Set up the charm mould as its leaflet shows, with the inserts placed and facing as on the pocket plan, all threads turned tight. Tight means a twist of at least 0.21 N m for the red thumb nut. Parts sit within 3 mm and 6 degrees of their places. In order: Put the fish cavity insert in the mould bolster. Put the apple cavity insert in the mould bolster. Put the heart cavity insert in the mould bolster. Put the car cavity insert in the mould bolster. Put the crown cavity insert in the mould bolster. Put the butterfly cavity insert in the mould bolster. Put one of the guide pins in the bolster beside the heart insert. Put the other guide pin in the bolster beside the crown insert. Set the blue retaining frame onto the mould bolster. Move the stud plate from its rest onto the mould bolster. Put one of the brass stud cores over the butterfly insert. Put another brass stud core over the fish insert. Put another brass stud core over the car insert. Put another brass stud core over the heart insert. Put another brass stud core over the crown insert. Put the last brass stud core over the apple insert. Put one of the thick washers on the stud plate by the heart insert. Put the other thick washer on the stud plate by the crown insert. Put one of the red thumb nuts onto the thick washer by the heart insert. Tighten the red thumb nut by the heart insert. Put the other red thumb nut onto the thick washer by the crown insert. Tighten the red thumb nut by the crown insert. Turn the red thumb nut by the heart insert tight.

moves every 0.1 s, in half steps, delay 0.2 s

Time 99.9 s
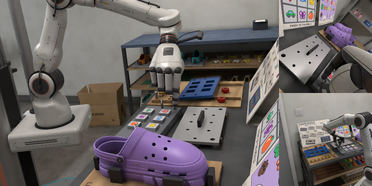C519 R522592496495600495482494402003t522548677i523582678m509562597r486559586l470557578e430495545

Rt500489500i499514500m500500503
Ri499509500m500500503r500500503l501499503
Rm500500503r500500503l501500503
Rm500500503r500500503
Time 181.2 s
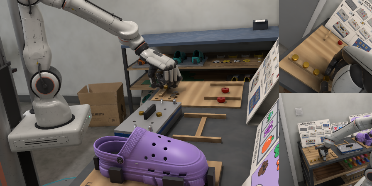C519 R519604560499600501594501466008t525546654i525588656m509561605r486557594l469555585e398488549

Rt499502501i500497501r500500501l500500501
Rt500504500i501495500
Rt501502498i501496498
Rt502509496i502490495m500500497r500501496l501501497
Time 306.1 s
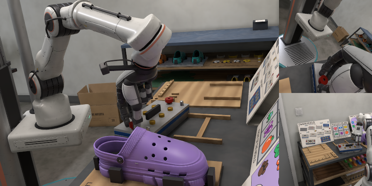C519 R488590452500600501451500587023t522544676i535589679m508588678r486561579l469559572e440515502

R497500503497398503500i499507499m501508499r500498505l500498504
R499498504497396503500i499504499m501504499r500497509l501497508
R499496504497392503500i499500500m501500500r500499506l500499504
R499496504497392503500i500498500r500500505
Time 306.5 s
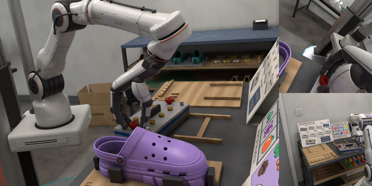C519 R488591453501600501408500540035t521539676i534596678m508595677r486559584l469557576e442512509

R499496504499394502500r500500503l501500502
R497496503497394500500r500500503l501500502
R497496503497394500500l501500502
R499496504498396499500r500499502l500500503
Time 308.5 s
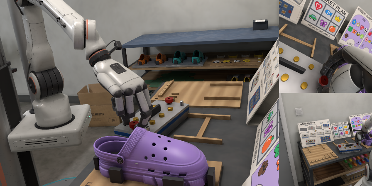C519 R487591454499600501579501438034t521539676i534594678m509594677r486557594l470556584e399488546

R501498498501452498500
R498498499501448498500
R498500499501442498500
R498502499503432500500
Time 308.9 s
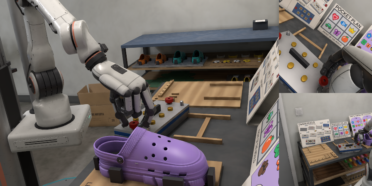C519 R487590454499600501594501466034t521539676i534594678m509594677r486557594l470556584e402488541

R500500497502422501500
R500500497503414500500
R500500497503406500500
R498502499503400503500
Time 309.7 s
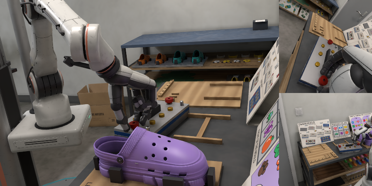C519 R487590453500600500563500578034t521539676i534594678m509594677r486557594l470556584e418499512

R499500502
hold
R499500502502500501500
hold
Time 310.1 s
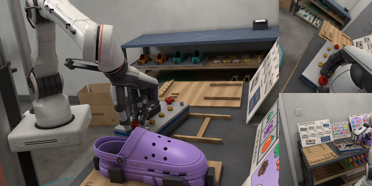C519 R487590453499600501550499587034t521539676i534594678m509594677r486557594l470556584e423503506

R499498502
Rt500504500i500496500m500496500
hold
Rt500504500i500496500m500496500
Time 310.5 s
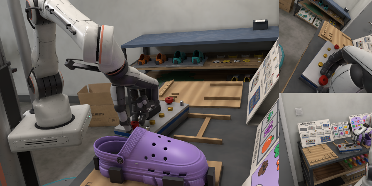C519 R487590453499600502550499587034t521539676i534594678m509594677r486557594l470556584e423504506

Rt500503500i500496500m500496500
Rt500503500i500495500m500496500
Rt500503500i500501500m500496500
Rt500500501i500501500m500501500
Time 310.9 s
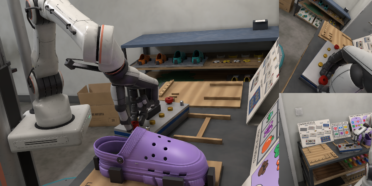C519 R487590453499600502550499587024t521543676i534589678m509589678r486557594l470556584e423504506

Rt501510497i499494498m499496498r500500498l500500499
Rt502519494i498488497m499491496r500500496l500500496
Rt501513496i499492498m499493498r500500496l501500496
R499498502500512500500t501514496i499491498m500493498r500500496l501501496
R499498502500534500500t502517495i498490497m500492497r500500496l501501496
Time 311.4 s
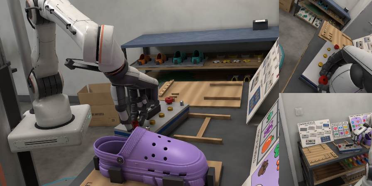C519 R487590453499600502550499587020t521546676i534588678m509587677r486557592l470556583e423504506

R497498503498560499500t502519494i498489497m500491496r500500496
R497498503497584500500t502522493i498488496m499490496r500501496l500501497
R497498503497598500500t503526491i498486495m499488495r500501496l500501497
R497498503497598497500t503528490i497485495r499501496l500501497
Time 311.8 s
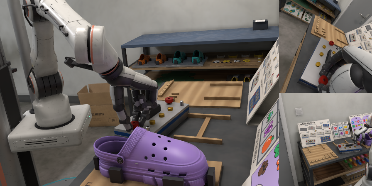C519 R487590453499600502570499572019t521546676i534588678m509586677r486557587l470557578e419500510

R497498503497594497500t503529490i497485495m500487495r499501496l500501497
R499498504497584497500
R499498504496574499500i497484495r500502498l500501498
R499498504496564499500
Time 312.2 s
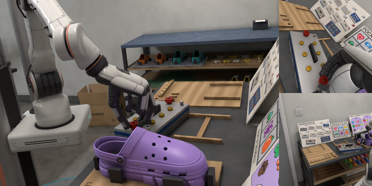C519 R487590453498600504600501500018t521546676i534587678m509586677r486558581l469559574e406490532

R499498504496558499500
R499498504496552499500r499502499
R499498504497546500500
R499498504499542502500
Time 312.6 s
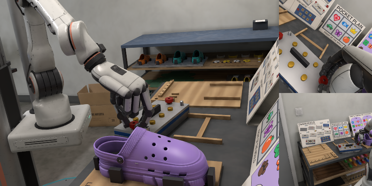C519 R487591453500600503591502459019t521546676i534587678m509586677r486560580l469559572e402489541

R499498504499538502500
R500498503499538502500
R500498503499538502500
R502498504499538502500
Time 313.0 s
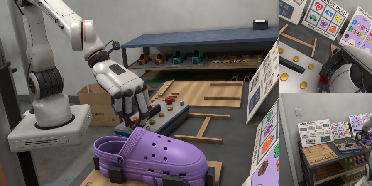C519 R487591453500600503573502432018t521547676i534587678m509586677r485561580l469559572e399488546

R502498504499538502500
R502498501499540502500
R502500501499546502500
R502498504500552503500
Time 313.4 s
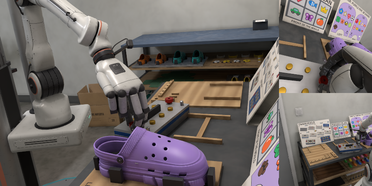C519 R487591453501600502550502414018t520547676i534587678m509586678r485561580l469559572e398488547

R502498501500560503500
R502500501500576503500
R502500501500588503500
R503500500500594503500
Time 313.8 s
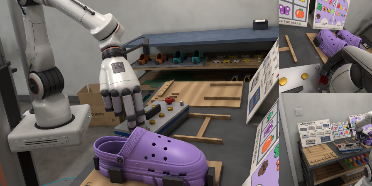C519 R487591453501600502506501400018t521547676i534587678m509586678r485561580l469559572e404489543

R503498500500598503500
R503500500500590503500
R503500500502576504500t505529489
R501500498503548503500
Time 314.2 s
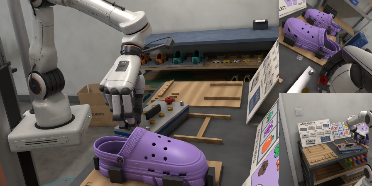C519 R487590453501600500446501416019t521546676i534587678m509586677r485561580l469559572e417491536

R501500498502520501500
hold
hold
R500498500502522501500
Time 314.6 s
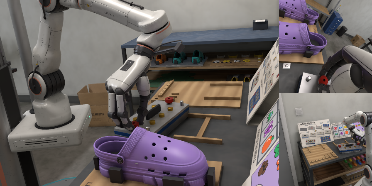C519 R487591453500600500418500442018t521547676i534587678m509586678r485561580l469559572e428496530

R501498498500548500500
R500500497500570500500
R500498497501582498500
R500498497501578498500
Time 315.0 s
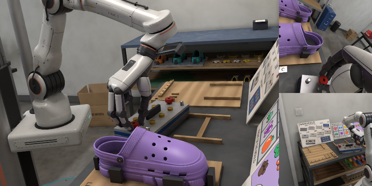C519 R487590453499600500410499457018t521547676i534587678m509586677r485561580l469559572e432498526

R500500497503560500500
R500500497503534500500
R500498500500512500500
R500498500
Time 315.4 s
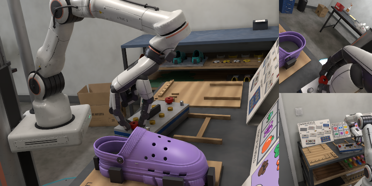C519 R488590453499600500400499510018t521547676i534587678m509586677r485561580l469559572e440507516

hold
R498498499501504498500t504528490i497483494
R498498499501524498500
R498498499500546500500
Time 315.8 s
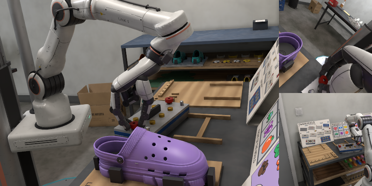C519 R488590453499600500401499515018t521547676i534587678m509586678r485561580l469559572e441508515

R498498499500568500500
R497498497498584499500
R497498497500578497500
R498498499501560498500
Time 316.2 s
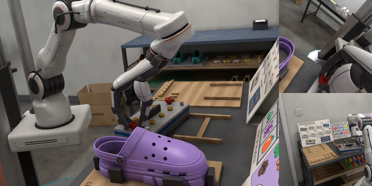C519 R488590453499600500411499545018t521547676i534587678m509586678r485561580l469559572e443512509

R498498499501534498500
hold
hold
R498498499498524499500
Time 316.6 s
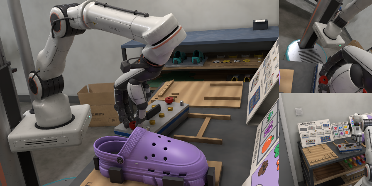C519 R488590453498600500439499579018t521547676i534587678m509586678r485561580l469559572e442516503

R498498499498548499500
R497498497501562498500
R496498499501564498500
R497498500498556499500
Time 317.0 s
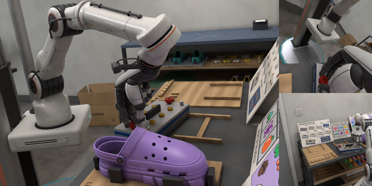C519 R488590453498600500454499589018t521547676i534587678m509586678r485561580l469559572e440515502

R497498500498544499500
R497498500500526497500
hold
Rt507528491m499486494
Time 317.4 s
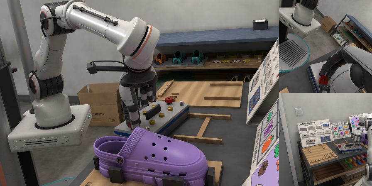C519 R488590453497600501492499600018t520547676i534587678m509586678r485561580l469559572e434513500

hold
Rt505521494i497487496m499489496
R499498502498496499500t501507498i499496499m500496499
R499498502498490499500t499500500i500501500m500501500
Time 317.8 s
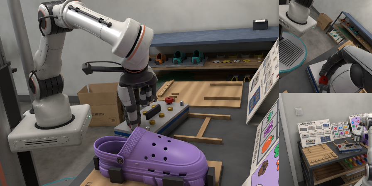C519 R487590453499600501496499600018t520547676i534587678m509586678r485561580l469559572e433512500

R500498500500472500500t500499500i500501500
R500500500500452500500t500499500i500502500m500502500
R499500502499438502500t500498499i500502499m500502499
R499500502499426502500t500494500i500505500m501506500r500499502l500499502
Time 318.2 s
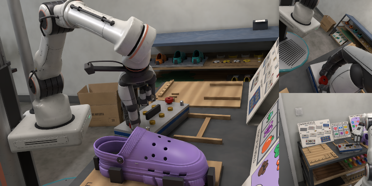C519 R487590452499600501486499599022t520545677i534589678m509588678r485561580l469559572e435513500

R500500503499416502500t501495500m501506500r500500505
R502500504499410502500i500503500m500505500r500498505l501497507
R501498506499402504500m500501500r501495506l501499504
R499498504499398504500r500496506l501498508
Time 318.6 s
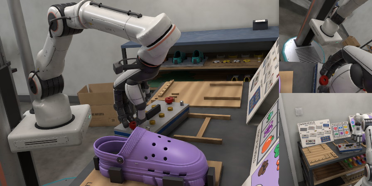C519 R488591452501600500431500572033t520540676i534594678m509594678r485560583l468558574e442514506

R499496504499396502500t501499500m500499500r500498505
R499496504499398502500l501499506
R499496504497398500500r500500503l501500502
R499496504497398500500l501500502
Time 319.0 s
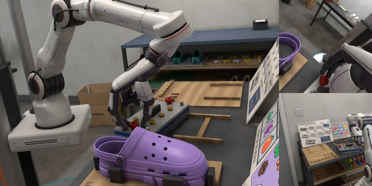C519 R488591453500600501401500514033t521540676i534594678m509595678r486556590l469556582e441508515

R499496504497398500500r500501502
R499496504498400499500r500501502
R498496506498412499500
R498496506497428497500
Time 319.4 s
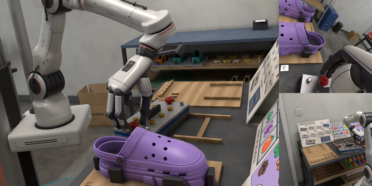C519 R487591453499600501425500433034t521539676i534594678m509595678r486556593l470556585e423494532

R499496504497456497500
hold
R500498500498498499500
hold
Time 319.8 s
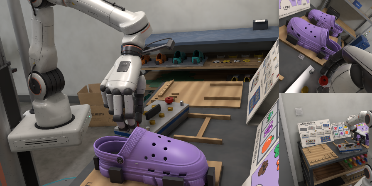C519 R487591453499600501460501408034t521539676i534594678m509595678r486557594l470556585e414491538

Ri500499500m500498500
Rt500504500i500496500m500495500
Rm500495500
Ri500495500m500495500
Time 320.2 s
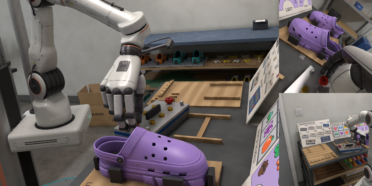C519 R487591453500600500461500408032t521539676i534593678m509593678r486557594l470556585e414490538

Rt500503500i500495500m500499500
Rt500503500i500495500
Ri500495500
Rt500503501i499500500
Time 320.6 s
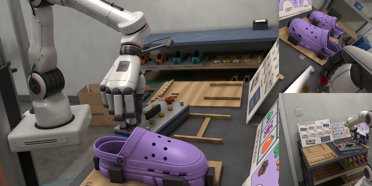C519 R487591453500600500461500408024t522543676i534588678m509590678r486557594l470556585e414490538

Rt500506498i499496498m500495498r500500499l500500499
Rt501518495i498491497m499490496r500500496l500500496
R499500502500502500500t503528490i497485495m499485494l501500496
R499498502500518500500t503526490r500500496l501501496
R499498502500540500500t502519494i498489497m500489496r500500496l501501496
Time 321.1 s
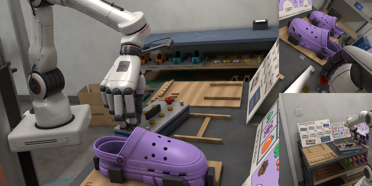C519 R487591453500600500461500408019t521547676i534585678m509588677r486557590l470556582e414490538

R498498499500558500500r500500496
R498498499500568500500r500501496l501501497
R497500500502572501500t505521494r500501496l500501497
R497500500502570501500t506524492i497488496m499487495r500501496l500501497
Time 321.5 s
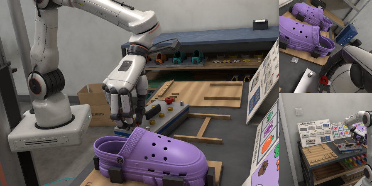C519 R488591453500600500433500426018t519547676i534584678m509588678r486557586l470557578e420493534

R499500502502560501500t507524492r500501496l500501497
R497500503503548500500l500501497
R497500503503530500500t509527490i497487495m499486494r499502498
Rt509528490m499485494l500501498
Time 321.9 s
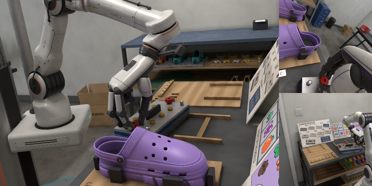C519 R488591453500600499406499465018t518547676i534584678m509588678r486558582l470558574e433499526

Rr499502499
Rt510528490i497486495r500502499
R496498505500502500500
R497498503500520500500
R497498503501542498500
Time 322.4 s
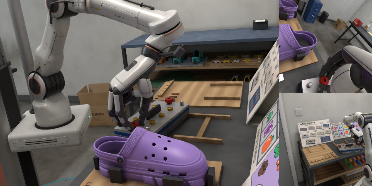C519 R488591453500600500404500473017t518547676i534584678m508588678r486560580l469560572e435501523

R497500503501554498500
R497500503501556498500
R497498503503550500500t511528490
R497498503503540500500
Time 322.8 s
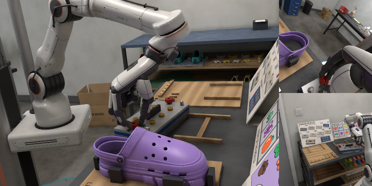C519 R488591452500600499400500503017t518547676i534584678m508588678r486561580l469560572e439505518

R499498504500526500500
Rt513529490
hold
R499498504501502498500t514529490
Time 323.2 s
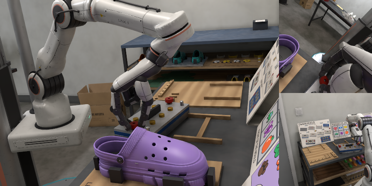C519 R488591452499600499404499528017t517547676i535583678m508588678r486561580l469560572e442510513

R499498504501504498500
R499498504501520498500t515529490
R499498504501542498500
R499498504501554498500
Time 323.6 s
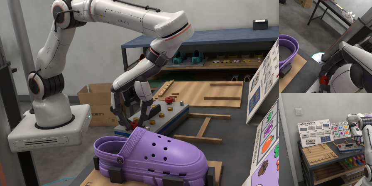C519 R488590452499600500405499530017t517548676i535583678m508588678r486561580l469560572e442510512

R499498504501558498500t516529489i496486494
R499498504501552498500
R499498504501542498500
R499498504501526498500
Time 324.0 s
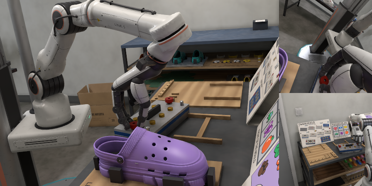C519 R488591452499600500422499563017t517548676i535583677m508588678r486561580l469560572e443514507

Rt518529489i496486495
hold
hold
R501498506500504500500t512518495i497491497m500490496
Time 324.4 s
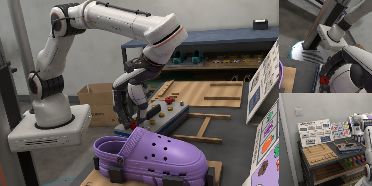C519 R487591452499600500432499573017t516548675i535583677m508589678r486561580l469560572e442515504

Rt502503499i499498499m500498499
Rt500499500i500501500m500501500
Rt501498500i500502500m500501500
Rt502498500i500503500m500502500
Rt501498500i499502500m500502500
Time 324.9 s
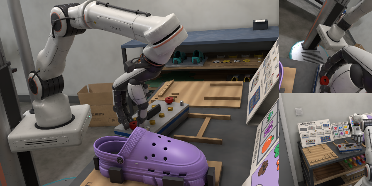C519 R487591452498600500432499574020t514546676i535584677m508590678r486561580l469560572e442515504

Rt502494500i499506500m500505500r500499502l501498503
Rt504495501i499507500m500503500r500495505l500498505
Ri499507500r500497509l501497508
Rt503499501i499503500r500499505l501498507
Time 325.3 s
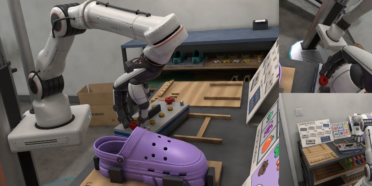C519 R488591453499600501433499574031t517540676i535592678m509594678r486559582l469558574e442515504

R499494502498498499500t502500500r500500503l500500504
R497484500495492496500i500499500r500500503l500500502
R496474502494482495500l500500503
R498466506492470494500r500500503
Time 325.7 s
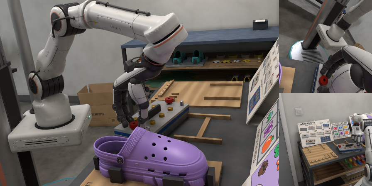C519 R488590452499600500432500573034t520539677i534595678m509595678r486557588l469556581e442515504

R503464513492460494500r500500503
R510468523491452495500r500500503l501499501
R515476530493448499500
R520484536493446502500
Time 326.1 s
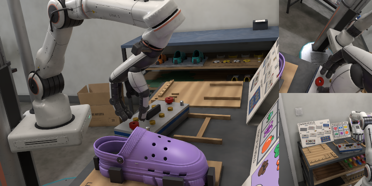C519 R489583454506600494413508550034t521539676i534594678m509595678r486557592l469556584e438507513

R523492539496446505500
R525496543498446506500
R527498543498444506500
R526496544499444504500
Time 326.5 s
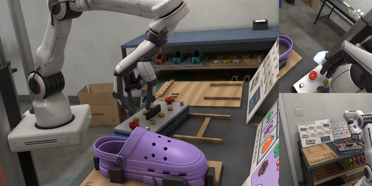C519 R494581462506600494401507510034t521539676i534594678m509595678r486557593l470555584e437502523

R526496544499446504500
R526498544499446504500
R526498544499446504500
R526498544499446504500
